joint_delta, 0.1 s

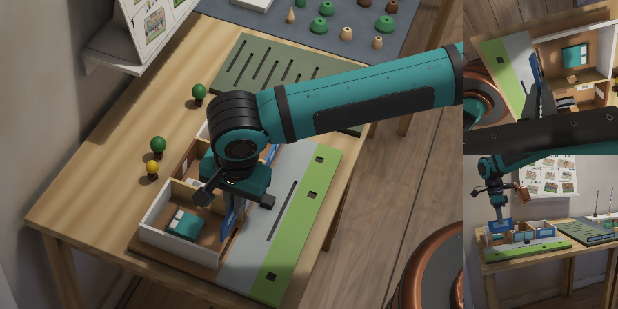R joints -11 8 97 -5 77 121, 715 113 896, -2 -9 -100, 95 -31 0, 5. Camera 702 811 1830, 2 -66 -75, -99 -9 5

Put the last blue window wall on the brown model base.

R495507498502495505495
